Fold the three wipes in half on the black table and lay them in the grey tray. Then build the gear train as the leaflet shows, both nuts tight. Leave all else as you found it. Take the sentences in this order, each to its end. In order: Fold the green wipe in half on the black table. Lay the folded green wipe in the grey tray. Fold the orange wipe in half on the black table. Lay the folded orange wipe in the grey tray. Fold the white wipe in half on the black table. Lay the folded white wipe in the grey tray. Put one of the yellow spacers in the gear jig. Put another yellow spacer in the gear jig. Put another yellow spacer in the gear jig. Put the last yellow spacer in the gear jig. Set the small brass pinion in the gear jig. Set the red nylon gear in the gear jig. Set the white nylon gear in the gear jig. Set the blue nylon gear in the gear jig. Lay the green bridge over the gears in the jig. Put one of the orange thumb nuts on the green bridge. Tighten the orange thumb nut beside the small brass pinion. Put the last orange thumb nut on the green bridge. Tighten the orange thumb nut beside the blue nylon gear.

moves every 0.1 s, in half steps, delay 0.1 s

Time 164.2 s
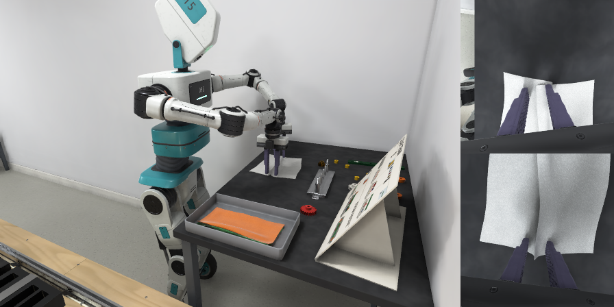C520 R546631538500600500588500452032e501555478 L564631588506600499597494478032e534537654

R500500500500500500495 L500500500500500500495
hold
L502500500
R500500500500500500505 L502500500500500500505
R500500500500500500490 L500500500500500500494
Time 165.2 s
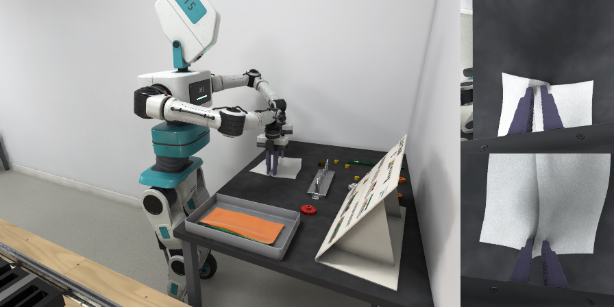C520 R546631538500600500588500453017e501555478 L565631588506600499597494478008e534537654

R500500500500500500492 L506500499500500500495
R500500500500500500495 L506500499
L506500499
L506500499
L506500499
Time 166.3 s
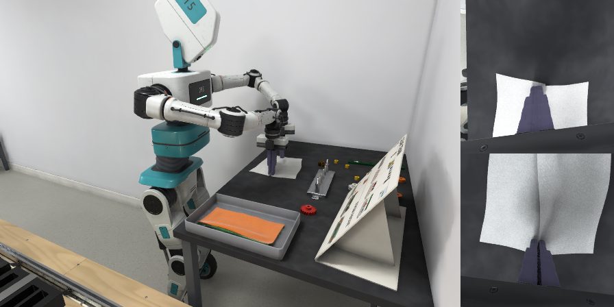C520 R546631538500600500588500452002e501555478 L567631587506600499597494478000e535537652

L499478494500506498520
L495482497500504498500
L494492499499502496532
L492496502
L490498502500500498500
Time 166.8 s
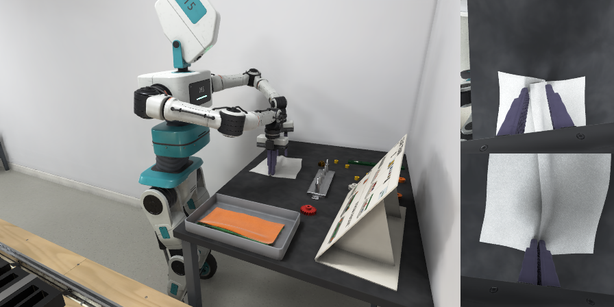C520 R546631538500600500588500452002e501555478 L566628587508600498597491475032e534536654

L493500504
L493500504
L496504501
L498508500500500498500
L498514500
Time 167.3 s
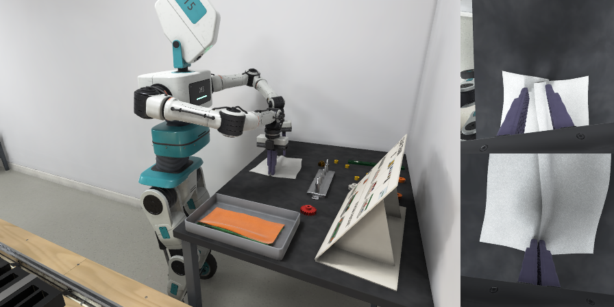C520 R546631538500600500588500452002e501555478 L564628587509600498596491475032e533536655

L498516500
L500514500
L502510500
L500506500
hold
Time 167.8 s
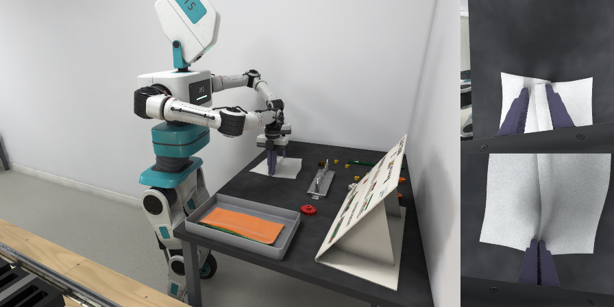C520 R546631538500600500588500452002e501555478 L564631587510600498596490475032e534537655

L500502500500500500493
hold
hold
L502502500
L502502500500500500494
hold
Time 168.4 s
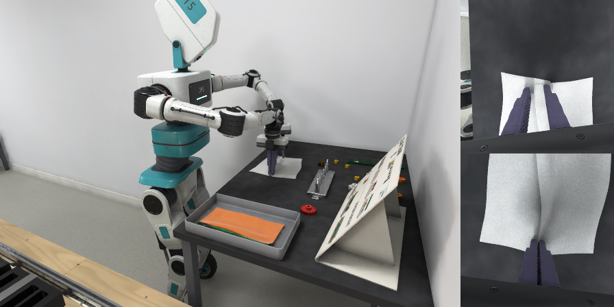C520 R546631538500600500588500452002e501555478 L564631587510600498596490475025e534537655

L504502499500500500492
hold
L506502499500500500496
L506502499
L506502499500500500495
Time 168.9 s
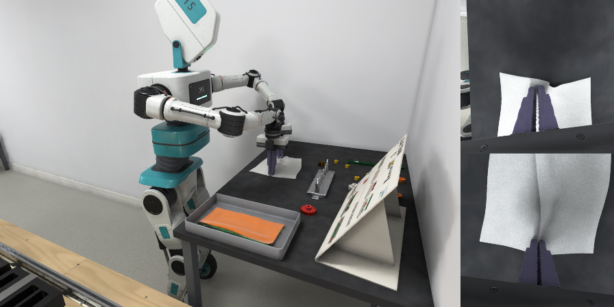C520 R546631538500600500588500452002e501555478 L565631587509600498596491475006e534537654

L506502499
L506502499
L506502499
L506502499
L506502499
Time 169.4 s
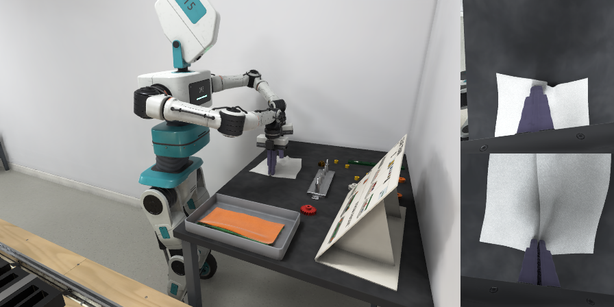C520 R546631538500600500588500452002e501555478 L566631587509600498596491475000e534538653

L506502499
hold
hold
hold
R500488500 L502484500499500506520e503486493
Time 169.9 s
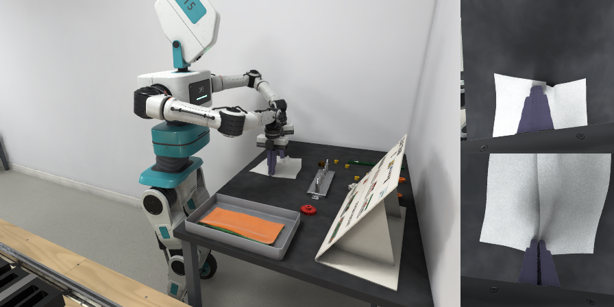C520 R546631538500600500588500452002e501555478 L567631587509600498596491475000e535538653

R500474500 L502466500500500512535e504480491
R500466498 L500462498502502512500
R502466498 L497468496502504508540
R502466498 L497476496503506504540
R504464497 L497480495502508502535
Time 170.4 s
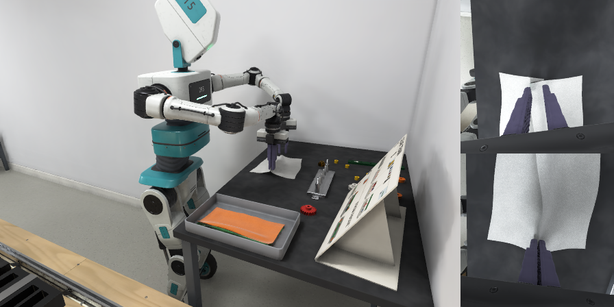C520 R546624537500600500588500452002e501552477 L567624586501600499596499473032e535534652

R505460495e504474499 L494486491502512502500
R503462493e501474494 L494492491500512502500
R501478496 L495496495500508502500
hold
hold
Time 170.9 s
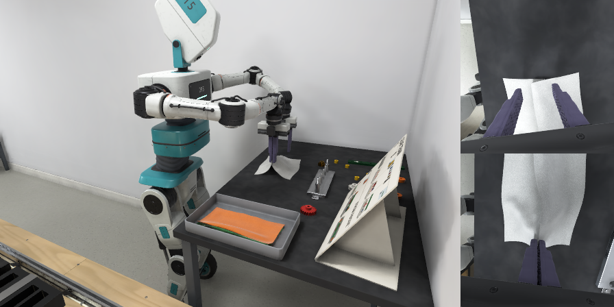C520 R547616536500600500588500452002e502546476 L566621584500600500594500465057e536533650

R500500500
L500502500
L499512494500504500500
L496524489500508500496
L496528489500508500500
L496526493
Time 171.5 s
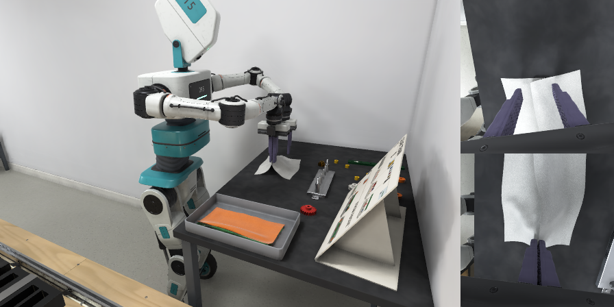C520 R547616536500600500588500452002e502546476 L565624583500600500592501462054e537534649

L497520496
L498518498
L500518500
L502516500
L500512500
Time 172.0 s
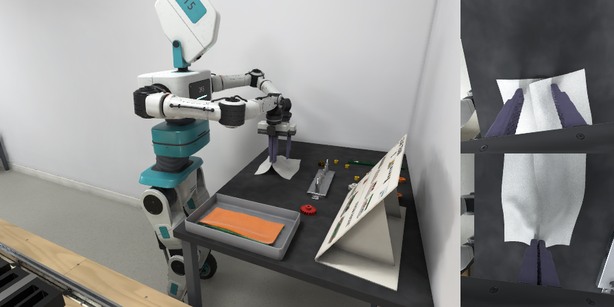C520 R547616536500600500588500452002e502546476 L565630582500600500592500461053e538536647

L500508500
L500504500
hold
L500500500500502500492
hold
